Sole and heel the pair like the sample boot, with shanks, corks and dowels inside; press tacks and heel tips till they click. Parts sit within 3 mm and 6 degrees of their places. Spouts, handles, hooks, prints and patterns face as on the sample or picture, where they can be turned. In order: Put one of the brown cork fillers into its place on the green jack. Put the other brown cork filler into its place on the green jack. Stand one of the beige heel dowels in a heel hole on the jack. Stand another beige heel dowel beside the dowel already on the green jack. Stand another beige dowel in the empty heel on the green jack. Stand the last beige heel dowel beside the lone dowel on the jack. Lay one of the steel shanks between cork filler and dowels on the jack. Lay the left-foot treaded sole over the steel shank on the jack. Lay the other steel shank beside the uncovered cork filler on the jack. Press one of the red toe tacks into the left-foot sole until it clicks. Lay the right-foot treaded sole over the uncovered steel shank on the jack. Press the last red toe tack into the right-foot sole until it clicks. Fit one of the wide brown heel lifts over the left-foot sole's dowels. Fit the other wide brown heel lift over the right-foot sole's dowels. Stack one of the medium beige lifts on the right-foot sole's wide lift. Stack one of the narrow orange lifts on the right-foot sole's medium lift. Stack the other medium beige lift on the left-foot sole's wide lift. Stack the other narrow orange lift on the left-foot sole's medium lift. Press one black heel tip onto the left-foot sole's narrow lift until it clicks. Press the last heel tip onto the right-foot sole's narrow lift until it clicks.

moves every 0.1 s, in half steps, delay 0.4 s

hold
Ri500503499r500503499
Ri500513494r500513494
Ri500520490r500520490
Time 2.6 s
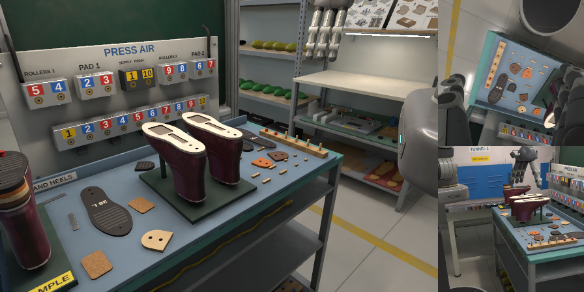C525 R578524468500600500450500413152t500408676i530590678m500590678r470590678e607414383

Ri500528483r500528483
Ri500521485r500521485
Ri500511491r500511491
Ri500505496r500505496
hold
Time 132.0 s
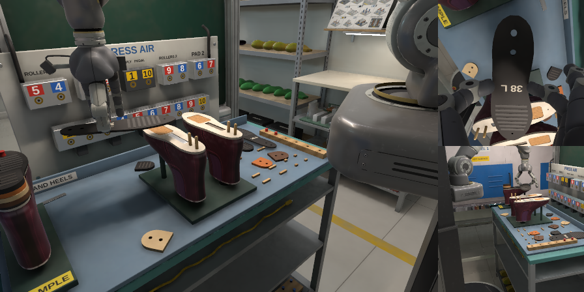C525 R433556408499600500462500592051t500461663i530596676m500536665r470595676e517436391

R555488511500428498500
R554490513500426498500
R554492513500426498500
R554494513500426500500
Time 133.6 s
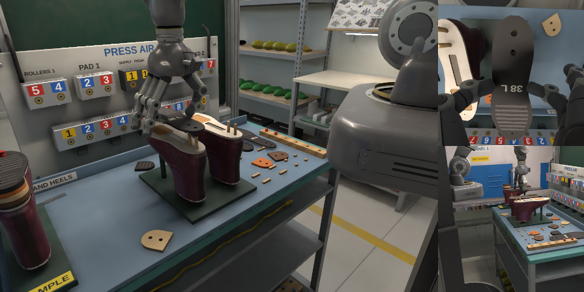C525 R472557417500600500423500436051t500461663i530596676m500536665r470595676e546423403

R500506500502500502500
R500508500
R502508500
R502508500
R500510500
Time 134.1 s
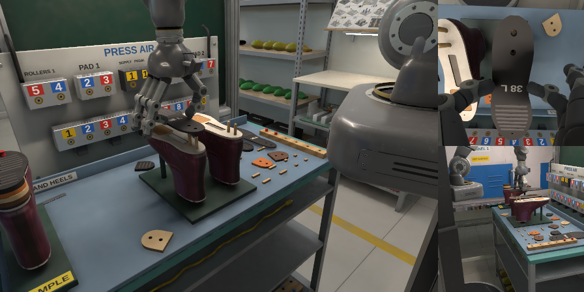C525 R472557417500600500423500437051t500461663i530596676m500536665r470595676e545423403

R500510500
R500508500
R500506502
R497502504
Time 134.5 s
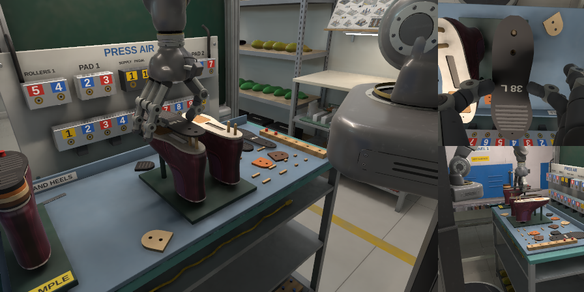C525 R472559417499600501423500437051t500461663i530596676m500536665r470595676e545424403

R495500505
hold
R500500500
R503500495
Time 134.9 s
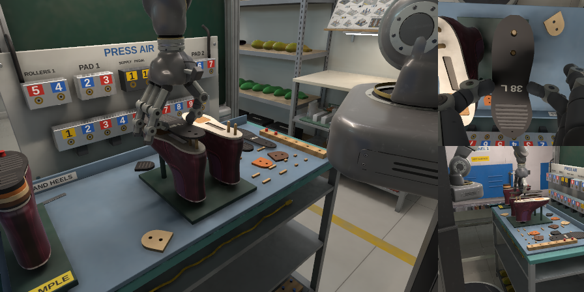C525 R472561417499600501423500437051t500461663i530596676m500536665r470595676e544425404

R508500491
R507500493
hold
R500500500
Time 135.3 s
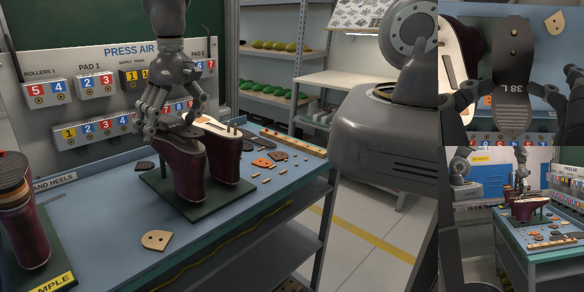C525 R472561417499600500423500436051t500461663i530596676m500536665r470595676e543425405

R497502504
R497504504
R498506502
R500508502
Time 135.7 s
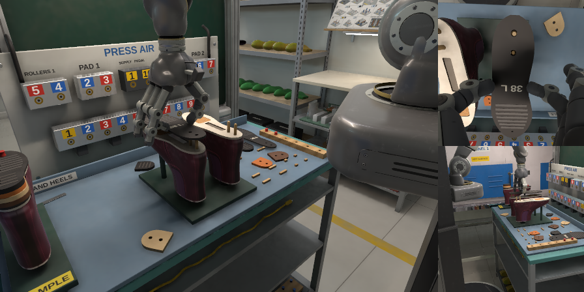C525 R473562416499600501423500437051t500461663i530596676m500536665r470595676e544424404

R500510500
R500512500
R500514500
R500514500
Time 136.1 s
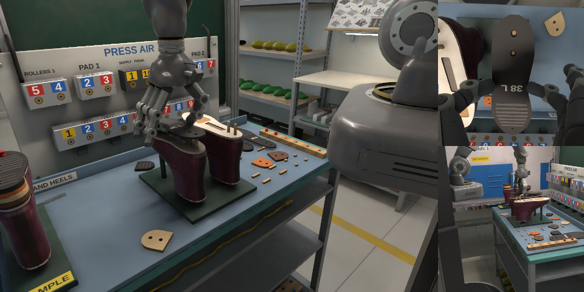C525 R472562417499600500423500437051t500461663i530596676m500536665r470595676e543425404

R500518500
R502516502t500515494i500499500m500479493r500499501
R502516502
R502516500
